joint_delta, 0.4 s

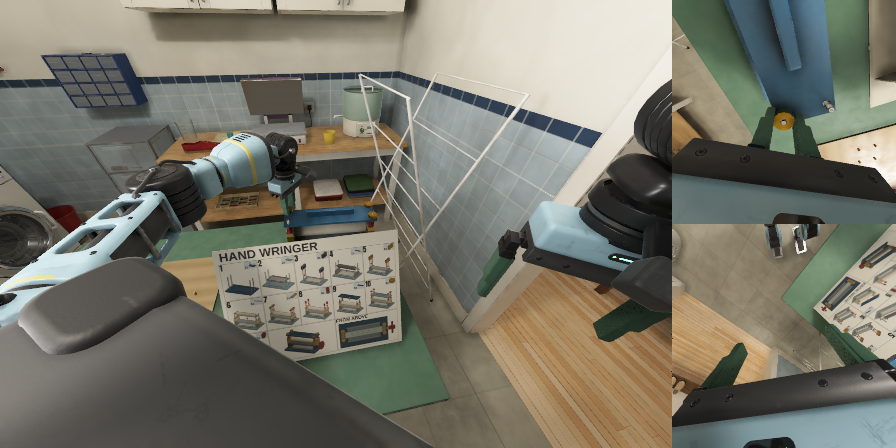R joints 102 29 -62 116 -76 115 -90, 346 -116 1193, 0 0 -100, 0 100 0, 110. L joints 94 44 -83 51 -96 89 -80, 579 456 995, -2 2 -100, -100 -5 2, 26. Torso joints 504. Base. Head 27 40. Camera 107 38 1439, 68 35 -64, 45 -89 0

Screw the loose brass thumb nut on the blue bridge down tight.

R500500500501500500500500 L500500500500500499490514 B500500500
